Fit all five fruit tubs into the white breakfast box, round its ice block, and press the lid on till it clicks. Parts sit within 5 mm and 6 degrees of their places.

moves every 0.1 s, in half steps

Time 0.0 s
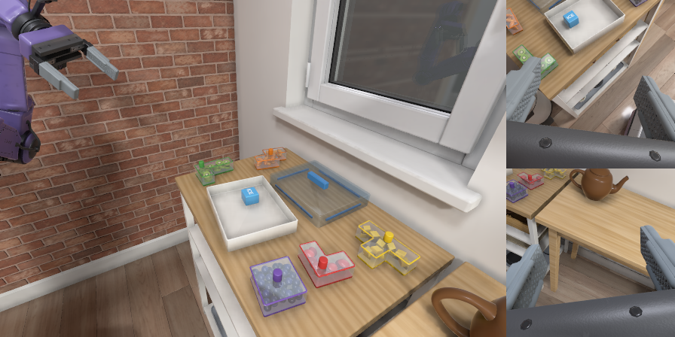C531 R486528186563537569578465448094e379550151 L415529384574565482463516408094e339569396

hold
B505500506
B518500520
R504502502 B534501540
R513504506 L509504504 B547502555
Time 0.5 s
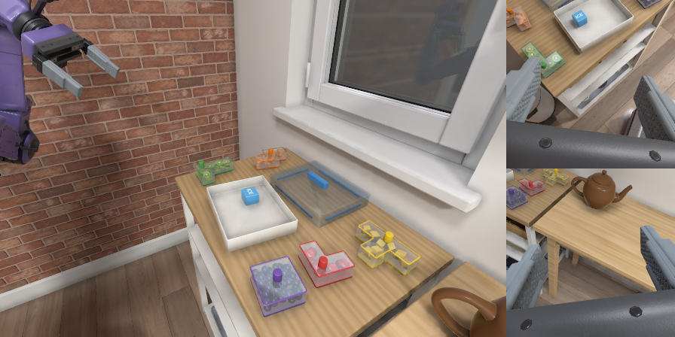C531 R500527196558536573581464454094e392550153 L415528389575565488470517406094e340569395

L509504504 B552503561
B549502555
B537502543
B521501524
R492496494
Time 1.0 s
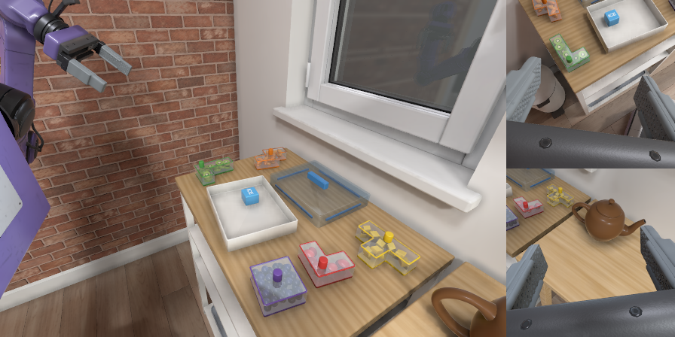C531 R532528223545537581588465467094e435550164 L418529400575566499485516403094e341569394

R491496491 L495496496
L497498496
hold
hold
hold
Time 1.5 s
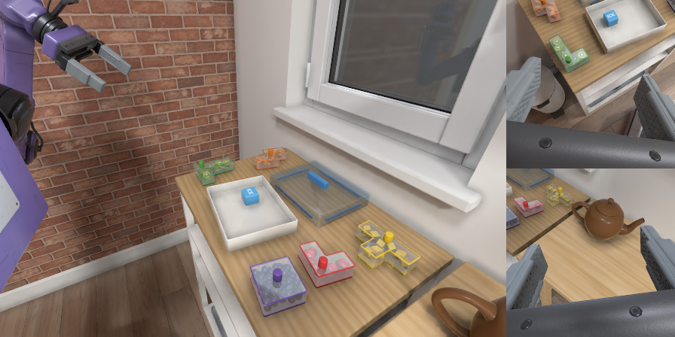C531 R531528221546537581587465467094e434550164 L418529400576565499484516403094e341569394

hold
hold
hold
hold
L503500504
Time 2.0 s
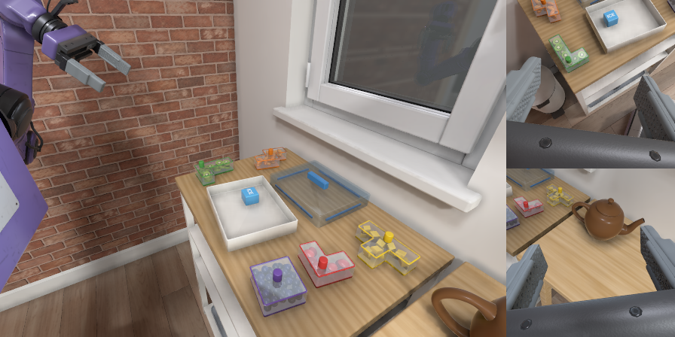C531 R531528221546537581587465467094e434550164 L418529400576565499484516403094e341569394

L514498513498498504500
L536500531496494507500e497464525
L565504550494488513500e496438540
L597516565494484517500e501418552
L625534572492480521500e518402564
